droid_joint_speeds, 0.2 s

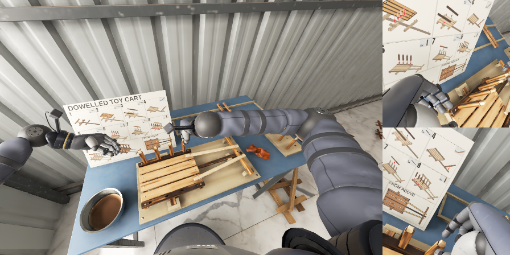R joints 79 34 -85 125 44 -80 88, 469 -16 154, 1 18 -98, 99 14 4, 10, tips 15 29 124, 15 65 126, 6 43 70, -10 40 65, -22 39 57. L joints 28 69 -30 98 121 -71 27, 442 262 153, -49 -77 -41, -84 29 47, 20, tips 15 -29 124, 21 -64 126, 4 -64 125, -12 -65 122, -28 -67 110. Torso joints 670. Base. Camera 130 -9 582, 68 -8 -73, -11 -99 0

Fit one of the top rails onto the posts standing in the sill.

[0.26, -0.01, 0.28, 0.02, 0.44, -0.20, -0.11, 0.90, 0.000, 0.000, 0.000, 0.000, 0.000, 0.000, 0.000, -0.002, 0.008, 0.000, 0.000, 0.000, 0.004, -0.002, 0.009, 0.00, 0.00, 0.00, 0.00, 0.00, 0.00, 0.01, 0.79, 0.000, 0.000, 0.000, 0.000, 0.000, 0.000, 0.000, 0.000, 0.000, 0.000, 0.000, 0.000, 0.000, 0.000, 0.000, 0.000, 0.000, 0.000, 0.00]
